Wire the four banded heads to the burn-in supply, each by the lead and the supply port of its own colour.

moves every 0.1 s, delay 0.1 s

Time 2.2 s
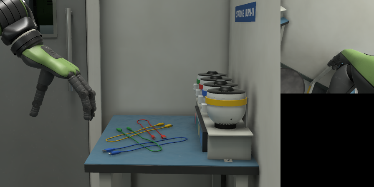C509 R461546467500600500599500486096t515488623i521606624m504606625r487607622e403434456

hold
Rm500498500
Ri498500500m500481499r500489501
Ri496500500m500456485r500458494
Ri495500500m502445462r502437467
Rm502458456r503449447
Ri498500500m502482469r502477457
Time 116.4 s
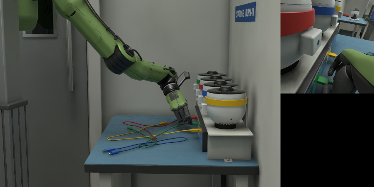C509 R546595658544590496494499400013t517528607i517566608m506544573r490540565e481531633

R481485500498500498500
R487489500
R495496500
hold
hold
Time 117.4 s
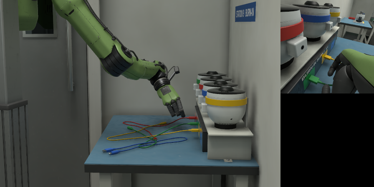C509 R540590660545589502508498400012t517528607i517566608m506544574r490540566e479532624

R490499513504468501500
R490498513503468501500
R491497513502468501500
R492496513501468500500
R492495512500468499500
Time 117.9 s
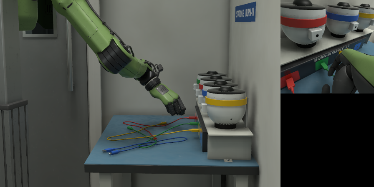C509 R534589667533589530562504421012t517528607i517566608m506544574r490540566e479528607

R492495512500469499500
R492495512499469499500
R492494512498468498500
R492493512498468498500
R491493512498469498500
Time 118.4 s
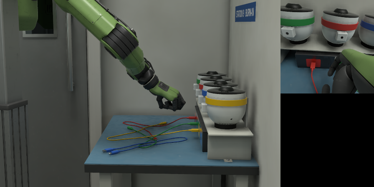C509 R529585674513590542595500469012t517528607i517566608m506544574r490540566e484516595

R491493512498469498500
R491493512498468498500
R491492511498469498500
R491491511498469498500
R491490511498468498500
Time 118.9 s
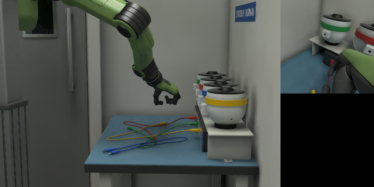C509 R524582680492591540596497527012t517528607i517566608m506544574r490540566e494500593

R490490511498468499500
R490489510498469499500
R490487509498469499500
R489486509498468499500
R489485508499468500500
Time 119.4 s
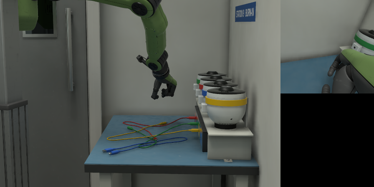C509 R518576685475593526565496576012t517528607i517566608m506544574r490540566e504483601

R488483506499468501500
R488481505499469501500
R487479503498469501500
R487478502498468502500
R487477502499468502500
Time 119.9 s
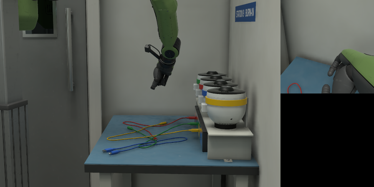C509 R511566687465593505511499599012t517528607i517566608m506544574r490540566e510468615

R487476501499469503500
R487475500498469504500
R487475499497469504500
R488477499497472504500
R490479499498476504500
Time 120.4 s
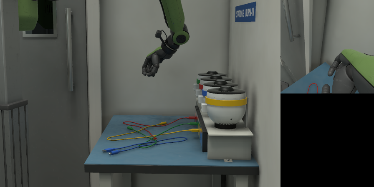C509 R505553686464591480455501589012t517528607i517566608m506544574r490540566e511456635

R492483498498481504500
R493487498498486504500
R496492499499492502500
hold
hold
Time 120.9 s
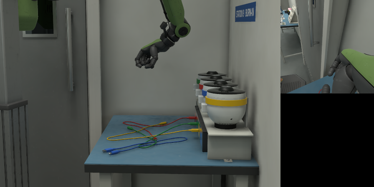C509 R501546685466589469433500574012t517528607i517566608m506544574r490540566e509451647

hold
B497500499
R499500500500500500500 B489500497
B477500495
B465500492
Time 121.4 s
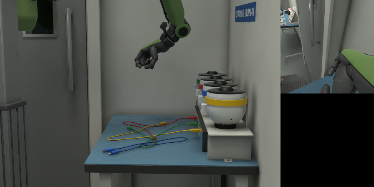C509 R501547683465588468433500574012t517528607i517566608m506544574r490540566e509451645

B455500489
B446501486
B440501485
B436501485
B435501486
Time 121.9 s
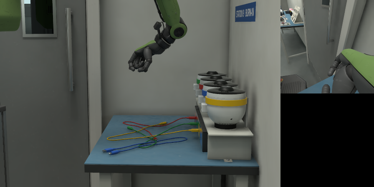C509 R494547650464588470437500577012t517528607i517566608m506544574r490540566e501451615

B435501485
B438501486
B444501487
B452501489
B462500492
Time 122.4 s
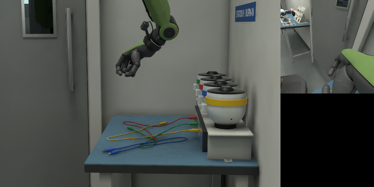C509 R484546613462589473441500581012t517528607i517566608m506544574r490540566e489451577

B473500495
B485500497
B495500496
B500500492
B501500489
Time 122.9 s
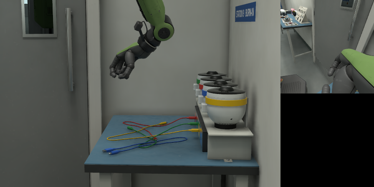C509 R481546602462589473442500582012t517528607i517566608m506544574r490540566e484451563

B500500492
hold
hold
hold
hold
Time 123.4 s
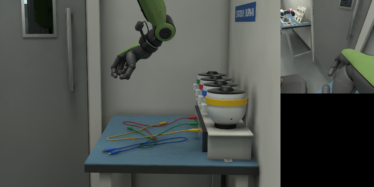C509 R482546599461588474444500583012t517528607i517566608m506544574r490540566e484451560

hold
hold
hold
R500502500
R500507501e500508500
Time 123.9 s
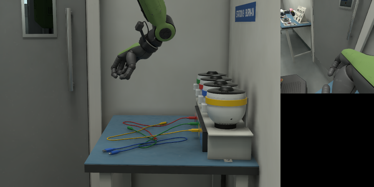C509 R482547600461588474444500583012t517528607i517566608m506544574r490540566e484451561

R500514501e500515500
R500519500e500520500
R500523500e500521500
R500527500e500523500
R500526501e500523500
